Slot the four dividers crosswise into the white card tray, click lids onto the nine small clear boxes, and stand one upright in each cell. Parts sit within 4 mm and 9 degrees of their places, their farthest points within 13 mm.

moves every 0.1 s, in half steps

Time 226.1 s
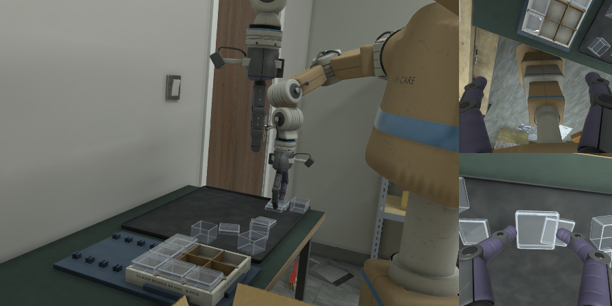C511 R542589546500600501466500406051t500468646i500535647e574492579 L513527434501600500505500600126t500575646i500426647e529448383

R455498409499484498500
R458498410499486498500
R460498413500486500500
R466500424498486501500
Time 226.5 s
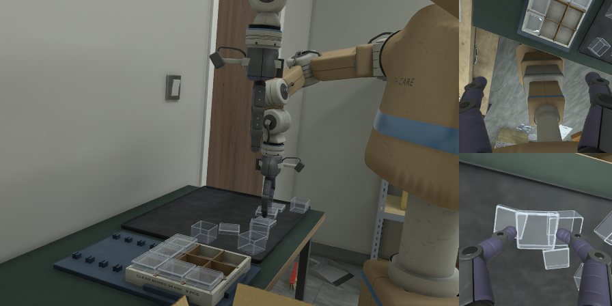C511 R532589527500600501477501403051t500468646i500535647e554495568 L513527434501600500505500600126t500575646i500426647e530448383

R474498442498490501500
R485498464500494500500
R494498482
hold
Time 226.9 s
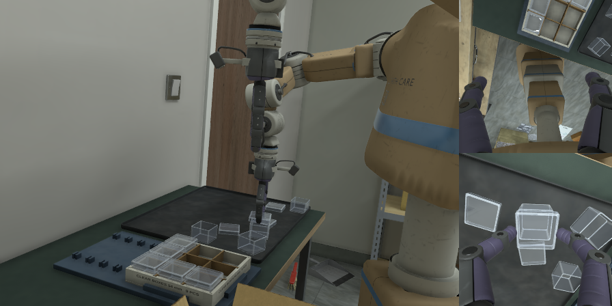C511 R528590519500600500483500402051t500468646i500535647e547496561 L513527434501600500505500600126t500575646i500426647e530448384

hold
hold
hold
R503506500t500511498i500485497
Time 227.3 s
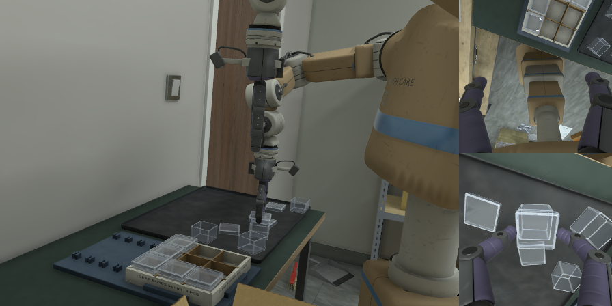C511 R528590519500600500483500402051t500468646i500535647e547496562 L513527434501600500505500600126t500575646i500426647e530448383

R504514502t500519495i500474493
R504520502t500524492i500466489
R503522500
R502520499i500465489
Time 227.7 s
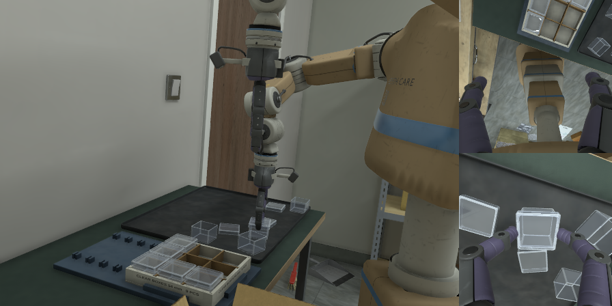C511 R528594520500600500483500402048t500470645i500535646e548499561 L514527434501600500505500600126t500575646i500426647e530448383

R502518499t500522493
R503516498i500466489
R504510499
R503496500e496494498
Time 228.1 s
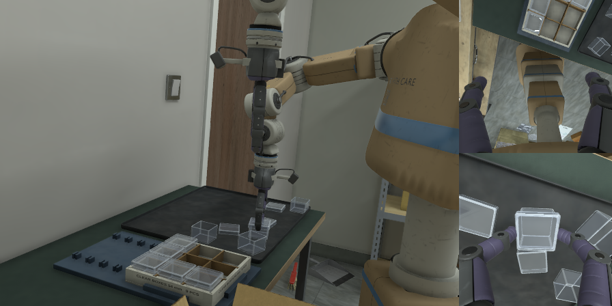C511 R528595519500600500483500402048t500469645i500534646e548500561 L514527434501600500505500600126t500575646i500426647e530448384

R503476500e496480501
R503446498
R505426497e499450508
R502436496e494448502
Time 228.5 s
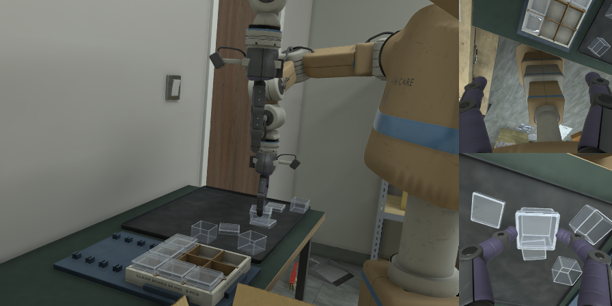C511 R528584520500600500483500402048t500469645i500534646e548493563 L514527435501600500505500600126t500575646i500426647e530448383

R500458497e492458496
R500478497
hold
hold
R503496498
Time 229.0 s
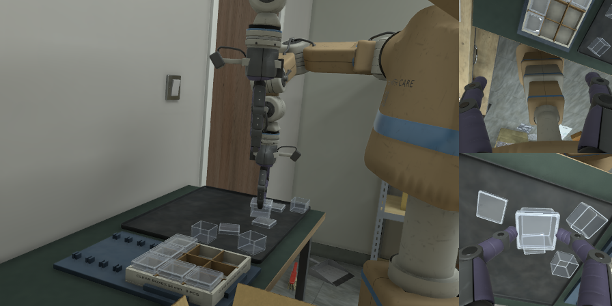C511 R528581520500600500483500402048t500469645i500534646e547487562 L513527435501600500505500600126t500575646i500426647e530448384

R502494496
R492490486500502500500
R481486469500504500500
R467488443500508500500e452482446
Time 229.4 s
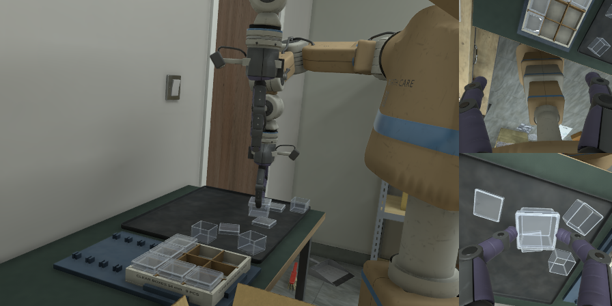C511 R526579517500600500481500402048t500469645i500534646e544486560 L514527435500600500505500600126t500575646i500426647e530448383

R454494422500510500500e440486425
R448498412501512502500e441498414
R448500412501512502500e450506413
R448498412498512501500e455506412
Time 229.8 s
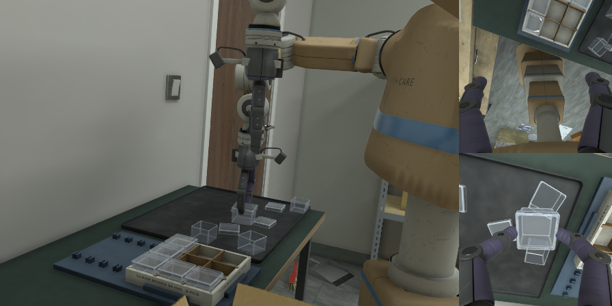C511 R515579499500600501473501404048t500469645i500534646e532485542 L513527434501600500505500600126t500575646i500426647e530448384

R449498411498512501500
R448498409498512501500
R446500411500512500500
R450498415501512502500
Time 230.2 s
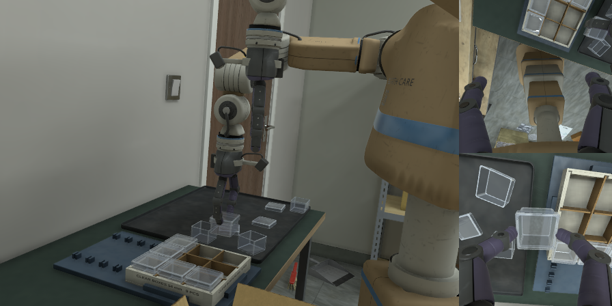C511 R503580480501600500464501407048t500469645i500534646e526487521 L513527434500600500505500600126t500575646i500426647e530448384

R454498422500512503500
R467498443
R481498467500504503500
R492496486
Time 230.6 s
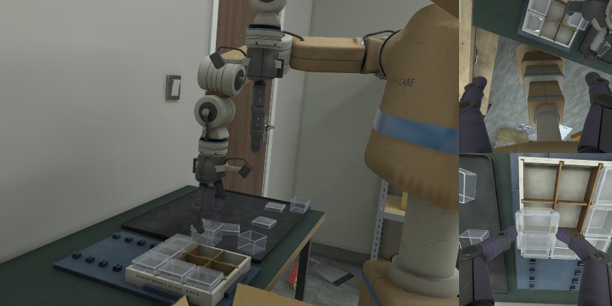C511 R495580467501600500459501409048t500469645i500534646e525488506 L513527434501600500505500600126t500575646i500426647e530448384

hold
hold
hold
R503498500
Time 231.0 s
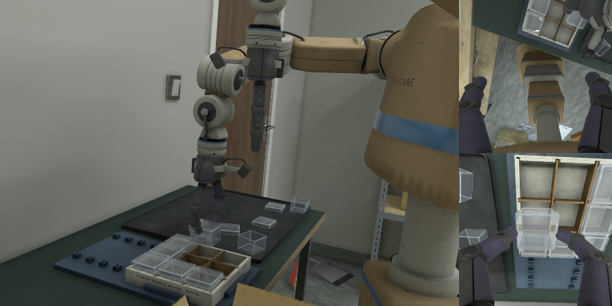C511 R494580467500600500458500409048t500469645i500534646e525488505 L513527434501600500505500600126t500575646i500426647e530448384

hold
R504500502
hold
R504498502
hold
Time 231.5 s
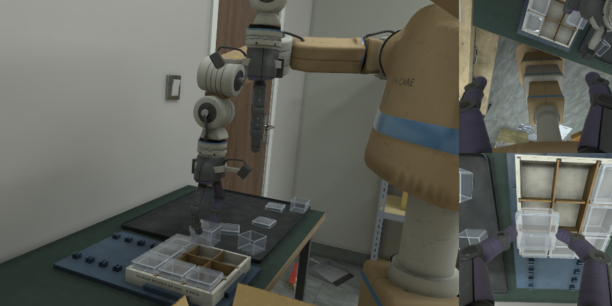C511 R495580467500600500458500409048t500469645i500534646e525488505 L513527434501600500505500600126t500575646i500426647e530448384

hold
R503512500
R504528499
R504538499
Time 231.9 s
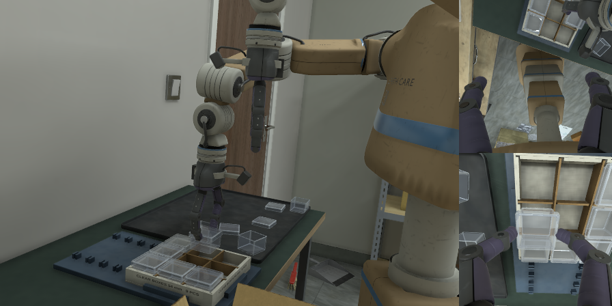C511 R495584467500600500458501409048t500469645i500534646e525491505 L513527434501600500505500600126t500575646i500426647e530448384

R503542500
R503536500
R503524500t500518495i500474493
Rt500506499i500491499
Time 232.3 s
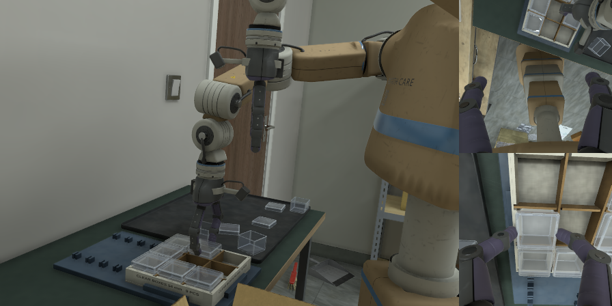C511 R495592467500600500458500409049t500469645i500534646e526496503 L513527434501600500505500600126t500575646i500426647e530448384

R503496500t500499500i500501500
Rt500497500i500503500
R503492500t500495500i500504500
R504478499t500493500i500505500
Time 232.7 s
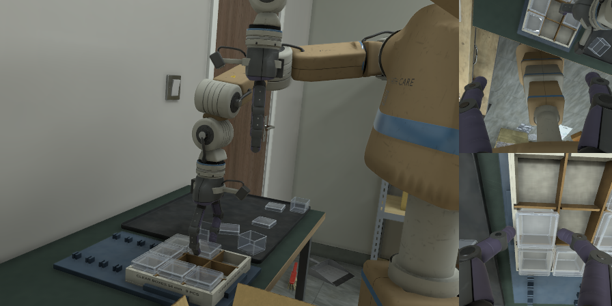C511 R495590467500600500458500409056t500465646i500538646e526496503 L513527434501600500505500600126t500575646i500426647e530448384

R505464504i500503500
R513460522i500501500e496468532
R524468544499498498500
R534482569 L503498498
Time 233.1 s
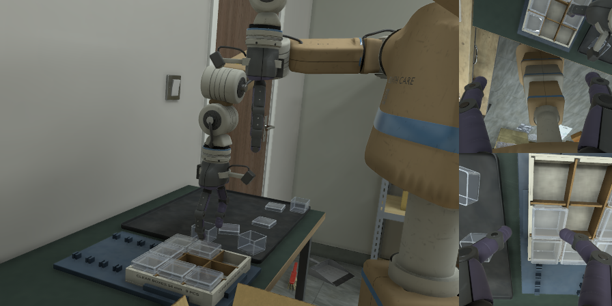C511 R498584474500600500459500409063t500460646i500540646e525490511 L513527434501600500505500600126t500575646i500426647e530447384

R541496589500498500500 L501498494e503496498
R544502596 L500498490e505492494
R547502597502498499500 L500498486e506492491
R546502592 L499498481e504492488
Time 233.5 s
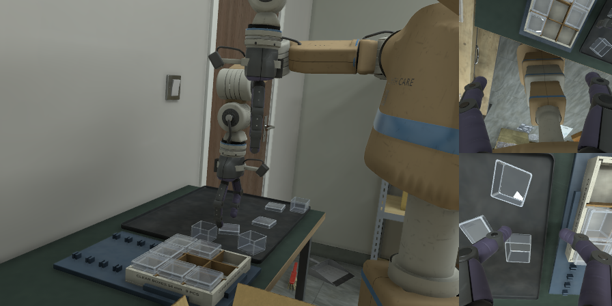C511 R507584495500600500460500408063t500460646i500540646e529489533 L513528432500600500505500600126t500575646i500426647e530446382

R545502595 L499498474e503492483
R543502592500498500500 L498496472e503490480
R545504595 L496498471e502492479
R547504594502498499500 L497498468
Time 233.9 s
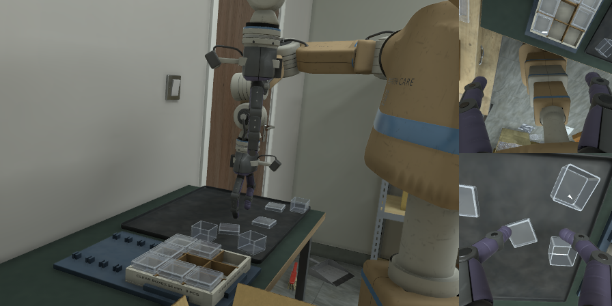C511 R517586516499600500461500408063t500460646i500540646e539489553 L512528426501600500505500600126t500575646i500426647e531444377

R546502592502498499500 L496498466
R544502594e563490565 L495496462
R544502594502498499500e571494562 L496496463
R545502595e574500556 L496498463
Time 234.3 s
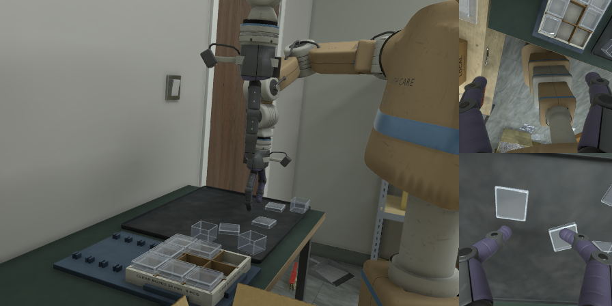C511 R526587536500600500463500407063t500460646i500540646e554488568 L510527419500600500505500600126t500575646i500426647e531443370

R547502597500498500500e581496553 L496498463
R545502595500498500500 L496498463
R546502592 L495498465
R544502594502498499500 L495500465
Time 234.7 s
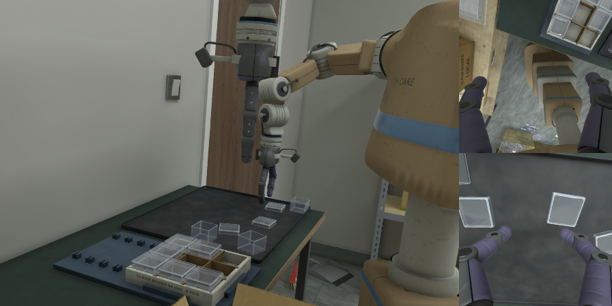C511 R536588557500600499464499407063t500460646i500540646e572487578 L509527412500600500505500600126t500575646i500426647e531443364

R543500592503496500500 L495498469
R544500589 L496498471
R538502578 L500498476
R530500560 L499498478
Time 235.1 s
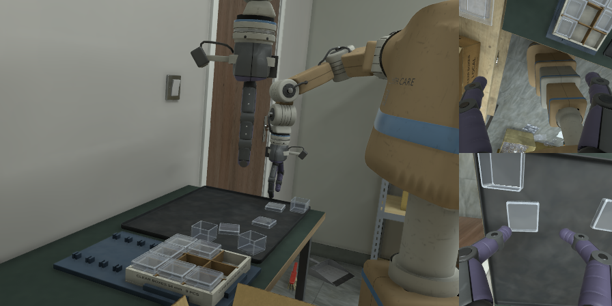C511 R544589576500600500465500406063t500460646i500540646e587488582 L508527407500600500505500600126t500575646i500426647e532443359

R518498536 L497498482
R509498516 L500498486
L500498490
hold
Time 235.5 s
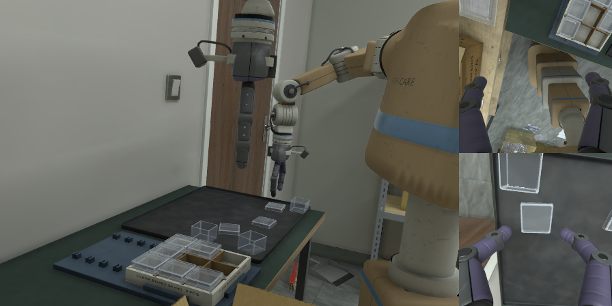C511 R545589579500600500465500406063t500460646i500540646e590489582 L507527405501600500505500600126t500575646i500426647e532443357

hold
R502496499500498500500
hold
R500496497500500500500
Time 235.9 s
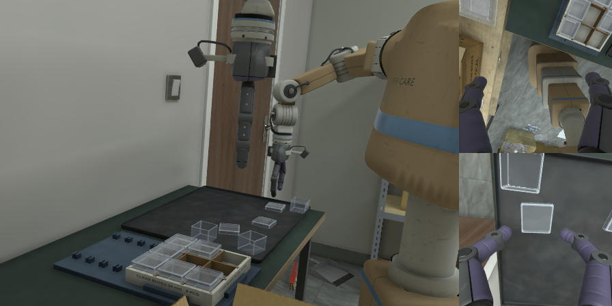C511 R545589579500600500466500406063t500460646i500540646e590489582 L507527405500600500505500600126t500575646i500426647e532443357

R502496496
hold
L504496495
L505496494
hold
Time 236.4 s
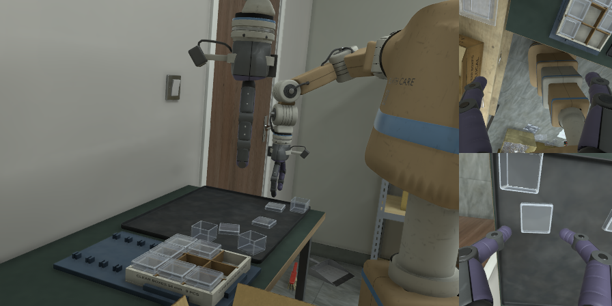C511 R546589579500600500466500406063t500460646i500540646e590489582 L507527404501600500505500600126t500575646i500426647e532443357

hold
hold
R502510499
R502526499
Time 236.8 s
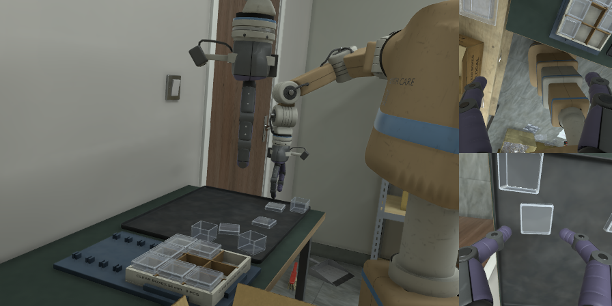C511 R546591579500600500466500406063t500460646i500540646e590489582 L507527404500600500505500600126t500575646i500426647e532443357

R502538496
R502542496
R503534498
R502524499t500505500i500495500
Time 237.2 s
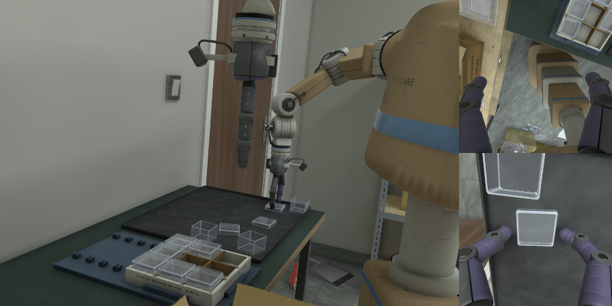C511 R546600579500600500466500406063t500460646i500540646e585491582 L507527404500600500505500600126t500575646i500426647e532443357

R503514498
R502504499t500505500i500495500
R503500498t500505500i500495500
Ri500495501
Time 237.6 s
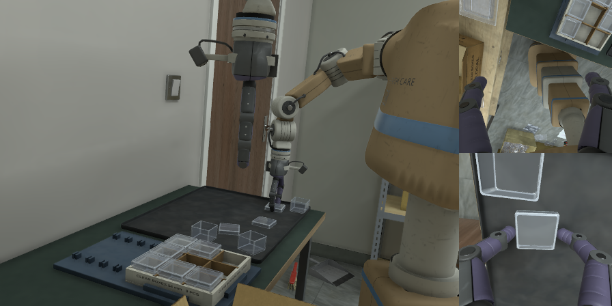C511 R545601579500600500466500406053t500466646i500536646e584492581 L507527404500600500505500600126t500575646i500426647e532443357

Rt500504501
R503498500t500501500i500497500
R503486500t500503499i500493499
R504468499
R506446498t500505499i500492499
